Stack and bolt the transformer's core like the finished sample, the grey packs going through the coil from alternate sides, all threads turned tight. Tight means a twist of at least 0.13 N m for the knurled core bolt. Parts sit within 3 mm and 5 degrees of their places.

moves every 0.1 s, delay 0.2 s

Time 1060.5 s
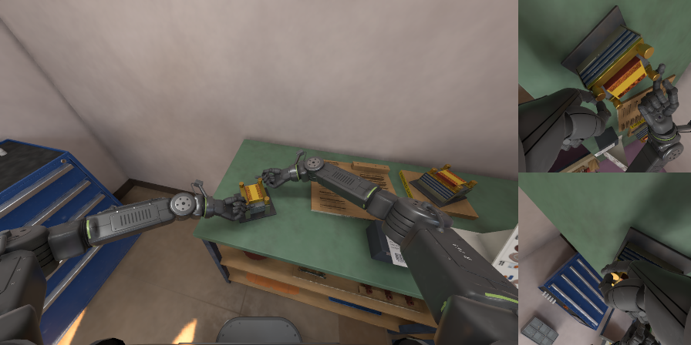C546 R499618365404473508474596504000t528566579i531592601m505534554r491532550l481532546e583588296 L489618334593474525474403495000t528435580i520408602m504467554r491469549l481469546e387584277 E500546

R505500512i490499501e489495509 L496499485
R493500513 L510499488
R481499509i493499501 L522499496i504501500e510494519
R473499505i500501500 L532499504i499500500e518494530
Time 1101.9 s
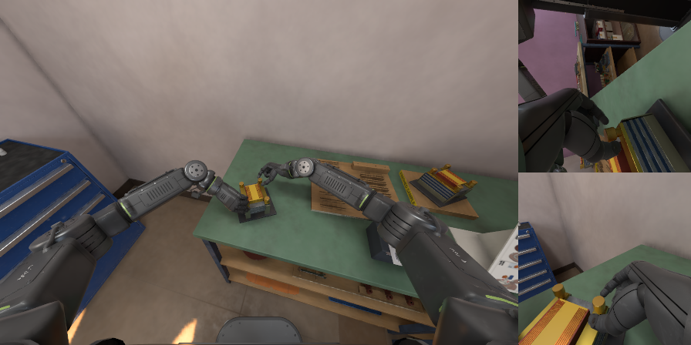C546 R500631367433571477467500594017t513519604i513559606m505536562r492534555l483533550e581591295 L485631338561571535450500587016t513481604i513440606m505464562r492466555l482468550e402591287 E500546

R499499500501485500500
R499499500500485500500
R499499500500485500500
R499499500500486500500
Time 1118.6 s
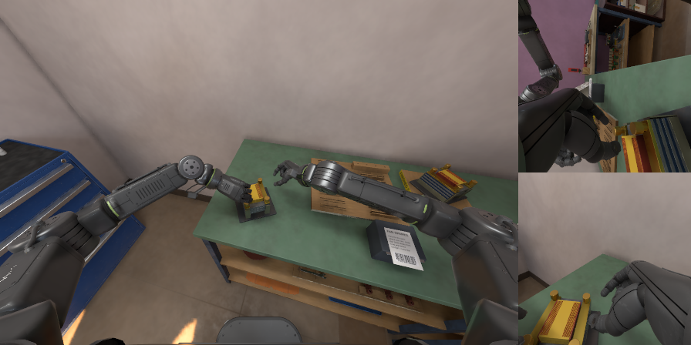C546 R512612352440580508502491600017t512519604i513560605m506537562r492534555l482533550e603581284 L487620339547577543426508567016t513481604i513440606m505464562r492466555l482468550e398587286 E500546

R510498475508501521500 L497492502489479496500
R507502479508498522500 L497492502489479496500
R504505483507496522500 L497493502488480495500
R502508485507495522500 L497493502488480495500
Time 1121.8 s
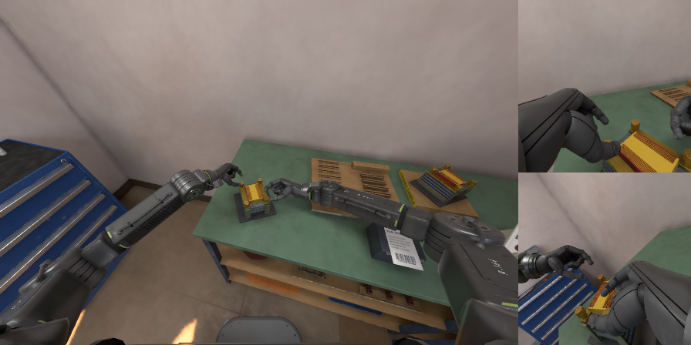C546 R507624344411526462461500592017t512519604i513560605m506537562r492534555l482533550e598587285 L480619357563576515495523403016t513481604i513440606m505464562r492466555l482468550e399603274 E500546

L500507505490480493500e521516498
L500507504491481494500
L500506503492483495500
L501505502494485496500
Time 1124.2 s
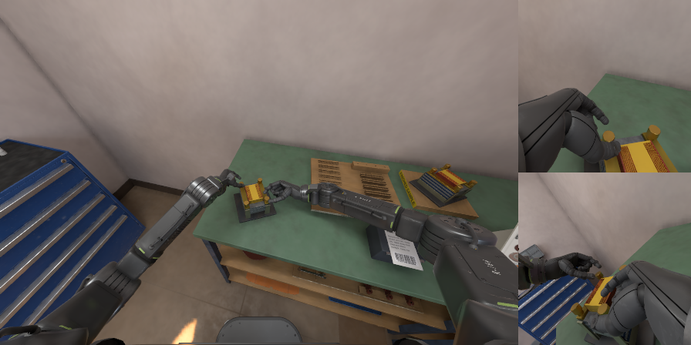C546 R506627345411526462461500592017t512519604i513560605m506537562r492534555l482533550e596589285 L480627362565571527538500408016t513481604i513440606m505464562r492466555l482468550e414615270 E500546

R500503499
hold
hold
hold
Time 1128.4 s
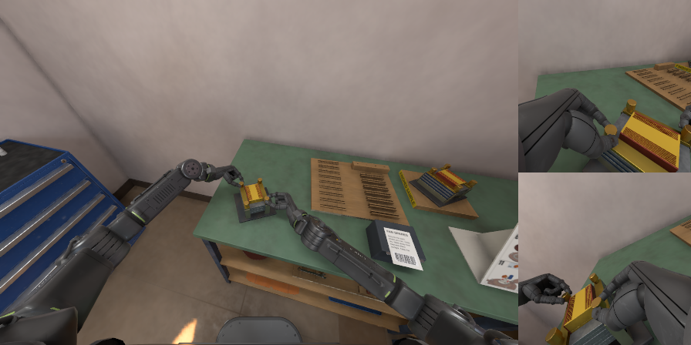C546 R507631344409526533534500594004t512527604i513551605m506538553r492535547l482535543e590617254 L480631363566571475464500407005t513473604i513449606m505462553r492465548l482466544e408600285 E500546

R498499498500513500500 L501499500500514500500
R498499498500513500500 L500499500500515500500
R498499499501514500500 L501499500500515500500
R498499499501515500500 L501499500500514500500
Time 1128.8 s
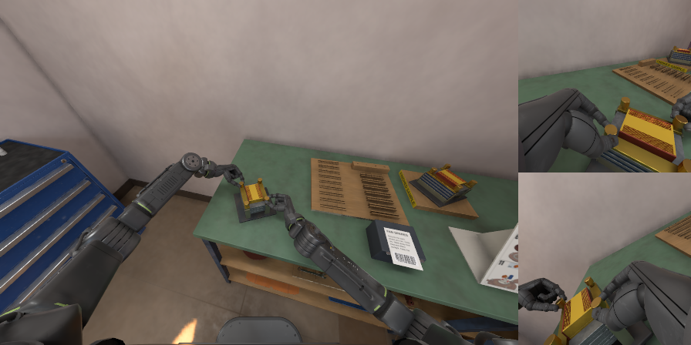C546 R507631343415526545547500588004t512527604i513551605m506538553r492535547l482535543e583622248 L480631363561571464449500414005t513473604i513450606m505462553r492465548l482466544e413598290 E500546

R498499499501516500500 L501499500500513500500
R497499499500516500500 L500499499499511500500
R497498499500516501500 L501499499500509501500
R497498499500515500500e464509488
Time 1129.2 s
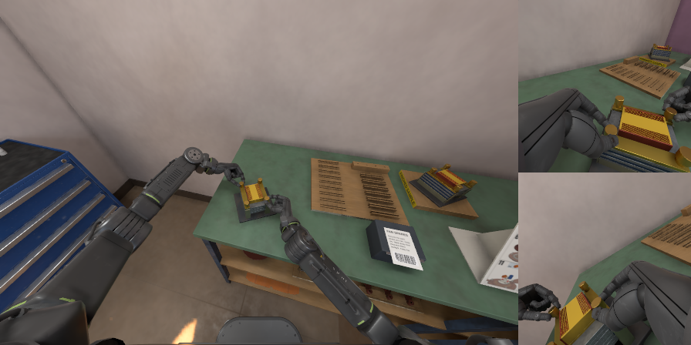C546 R507631343424526560562500578004t512527604i513550605m506538553r492535547l482535543e573627241 L480631363554570454435501424005t514473604i513450606m505462553r492465548l482466544e419596295 E500546

R497499499500514500500 L500499498500503501500
R498499499501512500500e475504496 L500499498
R498499500501510500500
R498498500501507500500e490501503
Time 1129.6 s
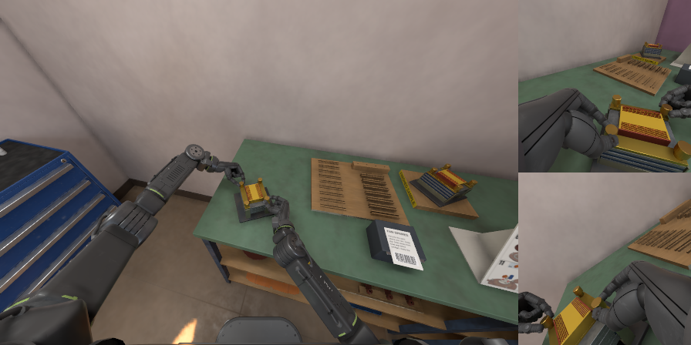C546 R506631343435526572574500567004t512528604i513551605m506538553r492535547l482535543e562630236 L480630363551571451430500429005t514473604i513449606m505462553r492465548l482466544e422594297 E500546

hold
hold
hold
hold
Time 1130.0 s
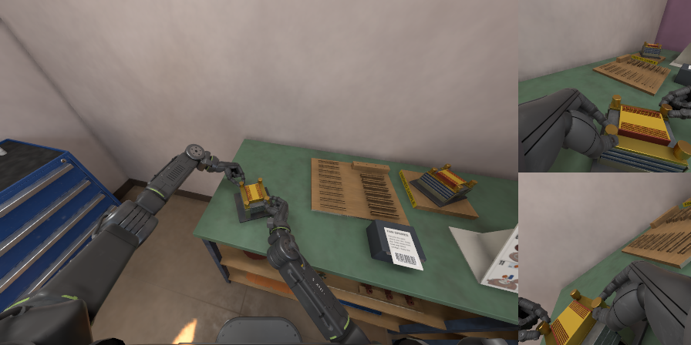C546 R506631343440526576579500562004t512528604i513551605m506538553r492535547l482535543e558630235 L480630363550571450430500429005t514473604i513450606m505462553r492465548l482466544e423593298 E500546

R500499499500500500500 L500499499500500500500
hold
Rt508528486r499501500
hold
R500499499
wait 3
Rt505520492i504479491 Lt500479492i504523490r500499499l500499499
Rt501506498i501494498 Lt500493498i501507498r500499500l500499500
Rt500499500i500501500 Lt500501500i500499500r500501500l500500501
Rt500499500i500501500 Lt500501500r500501500l500501501
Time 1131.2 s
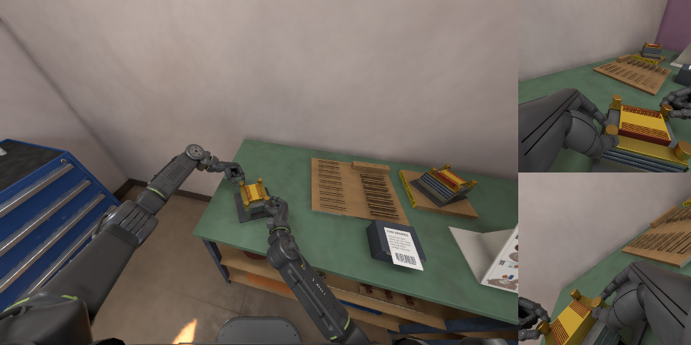C546 R506631343440526576579500562004t512528603i513552605m506538553r491536547l482535543e558630235 L480630363551571451430500429005t514474604i514450606m505462553r492465547l482466543e423593298 E500546

Rt501498500i500501500 Lt500502500i499499500
Rt501498500i500502500 Lt500502500i499499500
Rt501493500i500506499m500500502r500500501l500500501 Lt500506499i500494499m500500502r500500501l500500501
Ri500506500r500499504l500499503 Lt500506500i500491499r500499504l501501502
Rt500495501i500504500m500500505r501497504l501497504 Lt499504500i500494499m500501506r500500504l501501504
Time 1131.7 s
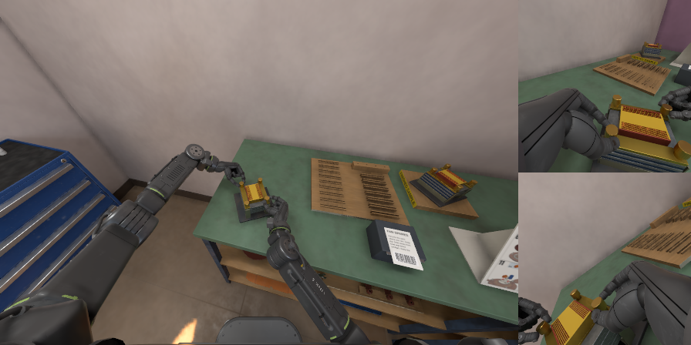C546 R506631343441526576579500561008t512525604i513554606m506538553r491536547l482535543e558630235 L480630363550571450430500429009t514476604i513447606m505462553r492466548l482466544e423593298 E500546

Rt500498501m499500505r500499504l500499503 Lm500500505
Rm499500505r500501503l500500501 Lt499500500m500500505r499500502l500500503
Rm500499504r500500503l500500501 Lm500501503l500500502
Rm500500502r500500502l501500501 Lm500501503r500500502
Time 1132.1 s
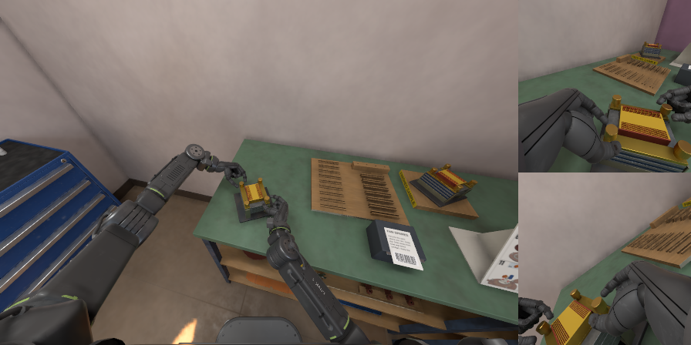C546 R506631343441526576579500561017t512519604i513560605m506537558r492534551l482533546e558630235 L480630363550571450430500429018t513482604i513440605m505463558r492466552l482468548e423593298 E500546

Rm500500501l500500502 Lm500500502l500500501
Rm500500501r500500501l500500501 Lr500500502
Rl500500501
Rl501500501
R501500500500497500500r500499501 L500499498500498500500
R500499501500494500500l500500501 L500499497500494500500r500501501
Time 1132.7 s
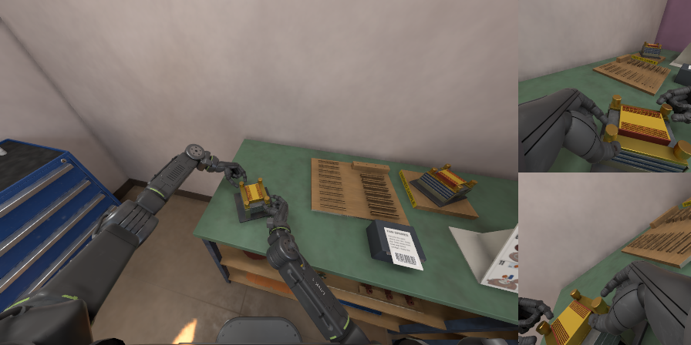C546 R506631343441526576579500561017t512519605i513560605m505537562r492534554l481533548e558630235 L480630363550571450430500429017t513481604i513440605m505464562r492466555l482467550e423593298 E500546

R501499502501489500500 L500500497500490500500
R501499501501485500500 L500500497500486500500
R502499501500483500500 L499499497500485500500
R502499501500482500500 L500499496500484500500
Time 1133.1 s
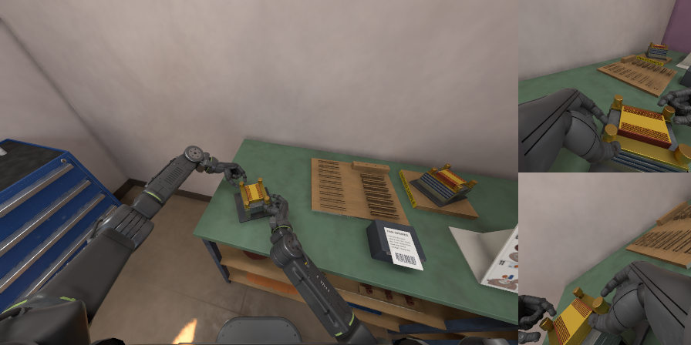C546 R506631343435525571574500567017t512519605i513560605m505537562r492534555l482533549e561630237 L480630363554571454435500424017t513481604i513440605m505464562r492467556l482467550e420595296 E500546

R503499501500482500500 L499499497500483500500
R503499501500482500500 L499500497500483500500
R502499501500483500500 L499500497500483500500
R502499501500484500500 L500500497500484500500
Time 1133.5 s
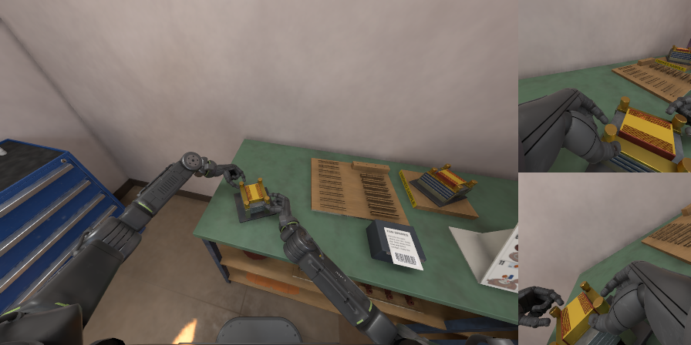C546 R506631343422525557558500581017t512519605i513560605m505537562r492534555l482533549e573627242 L480630363561571465451500413017t513481604i513440605m505463562r492467556l482467550e414598290 E500546

R502500501500485500500 L500499497500484500500
R502500501500486500500 L500499497500485500500
R502499501500486500500 L500499497500485500500
R501499501500487500500 L500499497501485500500
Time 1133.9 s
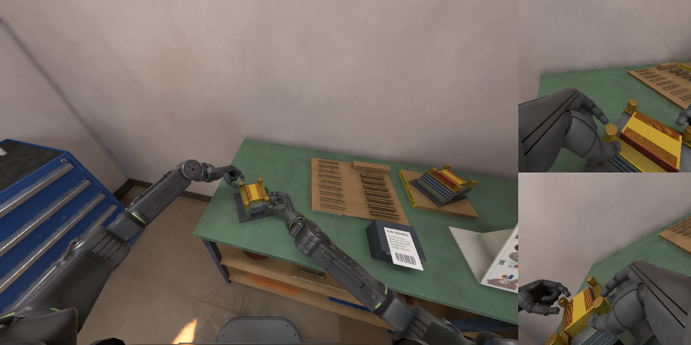C546 R506631344413525543544500590017t512519605i513560605m505537562r492534555l482533549e584622249 L480631363566571476466499406017t513481604i513440605m505463562r492467556l482467550e408600285 E500546

R501499501500487500500 L500499497501485500500
R501500501500487500500 L500499497500485499500
R501500501500487500500 L500499497500485499500
R501499501500488500500 L500499497500485500500
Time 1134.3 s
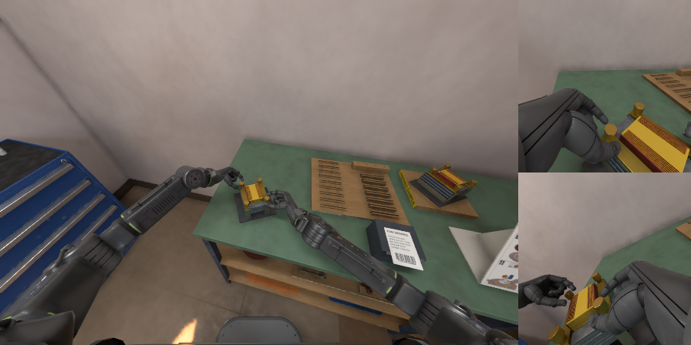C546 R506631344407525527528500596017t512519605i513560605m505537562r492534555l482533549e591616255 L480630362569571490486500401017t513481604i513440605m505463562r492467556l482467550e405602281 E500546

R501499501500488500500 L501499497500486500500e501508492
R501499500500488500500 L501499497500486500500
R501500501500488499500 L501499497500486500500
R501499501500488499500 L500500497500486500500
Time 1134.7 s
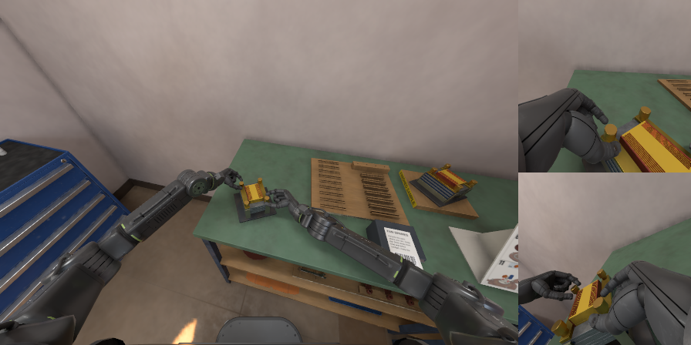C546 R506631344404525514514500599017t512519605i513560605m505537562r492534555l482533549e596609262 L480630362570571502503499400017t513481604i513440605m505463562r492467556l482467550e405604277 E500546

R501499501500487500500 L500500497500485500500
R500499501500487500500 L500499498501485500500
R500499501500486500500 L501499498501486500500
R500499501500485500500 L501499498501487500500
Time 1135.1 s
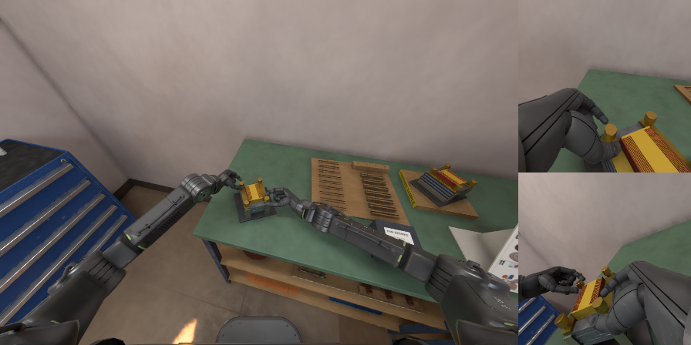C546 R506631344403525500500500600017t512519605i513560605m505537562r492534555l482533549e599602269 L480630362569571513519499402017t513481604i513440605m505463562r492467556l482467550e407608274 E500546

R500500501500484500500e496483522 L500499498500488500500
R500500502500484499500 L500500497500490500500
R499499501500484499500 L500499498500493500500
R499499501500485499500
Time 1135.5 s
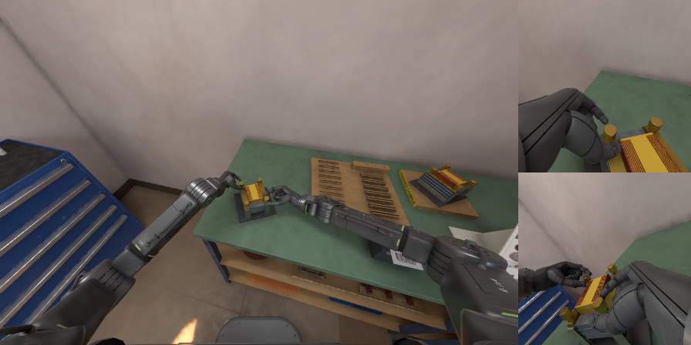C546 R506631344405525483482500598017t512519605i513560605m505537562r492534555l482533549e599596277 L480630362566571524534500406017t513481604i513440605m505463562r492467556l482467550e411613271 E500546

R500499501500487500500
R500500501500490500500
R500499500501493500500
hold
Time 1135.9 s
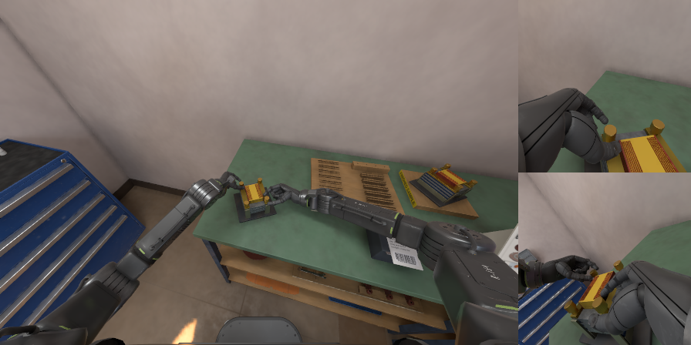C546 R506631344409525467466500594017t512519605i513560605m505537562r492534555l482533549e597592283 L480630362565571527538500408017t513481604i513440605m505463562r492467556l482467550e413615270 E500546

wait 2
Rt500501500 Li500499500
Rt500505500i500495500 Lt500496500i500503500
Rt500505500
Rt500505500i500495500 Lt500496500
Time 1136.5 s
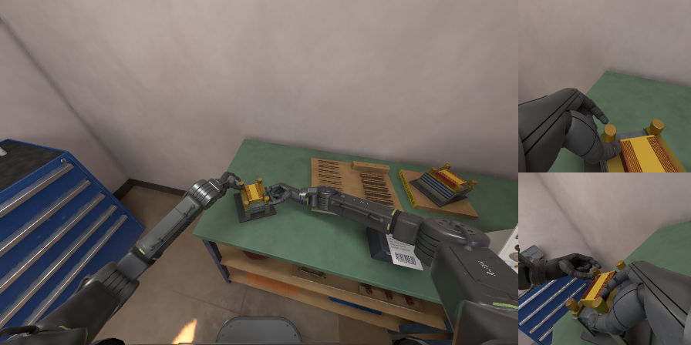C546 R506631344411525463462499592017t512519605i513560605m505537562r492534555l482533549e595591285 L480630362565571527538500408017t513481604i513440605m505463562r492467556l482467550e413615270 E500546

Rt500504500i500495500 Lt500497500i500503500
Rt500504500i500495500 Lt500497500i500503500
Rt500504500i500495500 Lt500497500i500503500
Rt500501499i500498499 Lt500497500i500503500
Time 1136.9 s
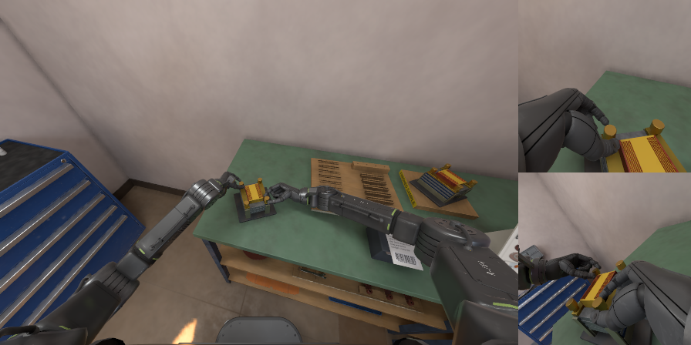C546 R506631344411525463462499592008t512525605i513554605m505537562r492534555l482533549e595591285 L480630362565571527538500408011t513477604i513442605m505463562r492467556l482467550e413615270 E500546

Rt501513496i502486495m500500499r500500499 Lt500501500i500503500
Rt503525489i505475488m500500497r500500497l501500498 Li500503500
Rt504531485i506469484 Li500503500
Rm500500497 Li500504500
Rm500500497r500500498l501500498 Lt501494499i501505499
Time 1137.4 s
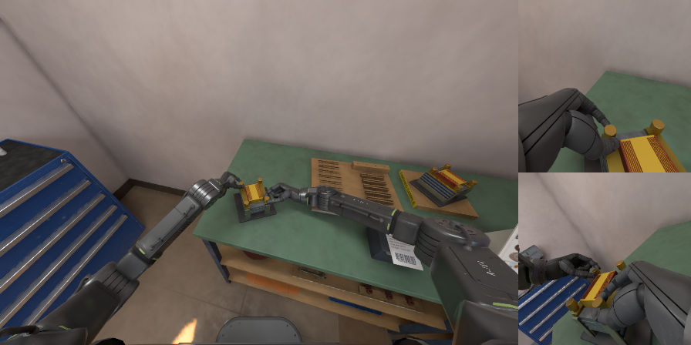C546 R506631344411525463462499592004t513527604i513552605m505537561r492534554l482533549e595591285 L480630362565571527538500408009t513476604i513447605m505463562r492467556l482467550e413615270 E500546

Rt504529486r500500498 Lt502481494i503516493m500500498r500500498l500499498
Rm500500497r500500498l500500498 Lt503471488i505526487m500500497l501500498
R500500499500502499500 L500500499500502500500t503471486i505528485r500500497l501500498
R499500498499506499500m500500498r500500498l500500498 L499500499500506500500t503471486m500500497l501500498
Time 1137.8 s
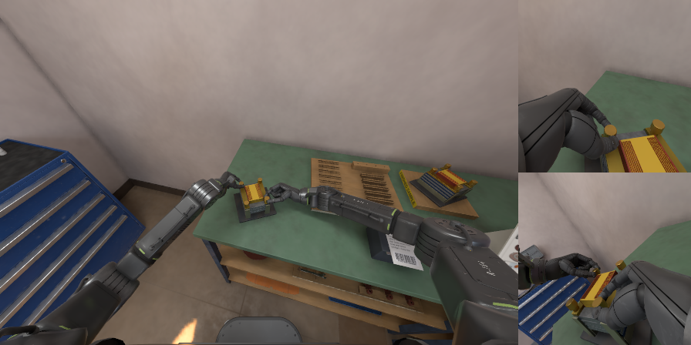C546 R506631344411525463462499592004t513528604i513552605m505537557r492533551l483533546e595591285 L480630362565571527538500408005t513474604i513449605m505463561r492467555l482467549e413615270 E500546

R499500497499510499500m500500498r500500498 L499500499501509500500r500500498
R500500497499513500500 L499500500501511500500i505528485m500500497r500500498l500500498
R500500497500515500500 L499500500500512500500r500500498l500500498
R500500496500515500500m500501499r500501499l500501499 L499499501500513500500
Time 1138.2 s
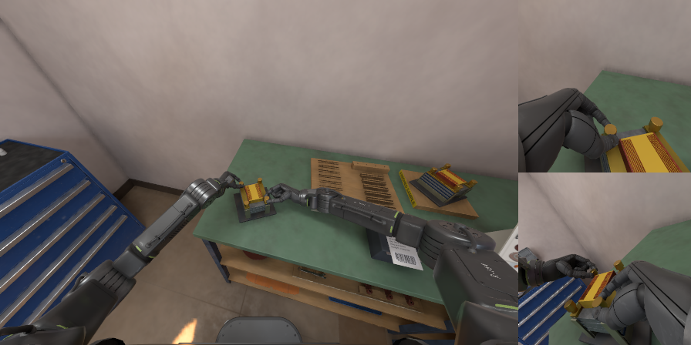C546 R506631344409526468467500594004t513528604i514551605m506537555r492533549l482533544e596591284 L480630362566571524534500406004t514473604i514449605m505463558r492467552l483467547e412614271 E500546

R499500496500515500500 L500499501500513500500m500500498r500500498l500499498
R499500497500514500500 L500499501500513500500t502474488i505526487m500500498r500500498
R498500497501513500500 L500500500500513500500t500482493i503518493m500500498r500499498
R498500497501513500500 L500500500500512500500t499488496i502513496m500500498r500499498l500499499
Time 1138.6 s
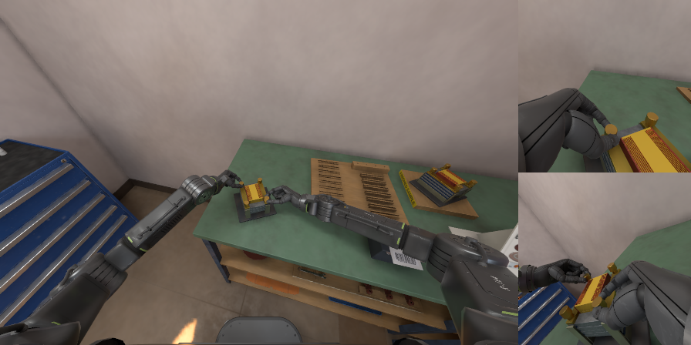C546 R507631344405526485485501599004t512529604i514552606m506538553r492534548l482534543e600594278 L480630362569571513518500402004t514473604i513449605m505463556r492467550l482466544e407610273 E500546

R498500497500512500500i506469483r500501499l500501499 L499500500500512500500t499487496
R498500498500512500500 L499499500500512500500t499485495i503516494m500499498r500499499
R498500498500511500500 L499499501500512500500
R498500498500511500500 L499499501499512500500t499483494i503518493r500499499
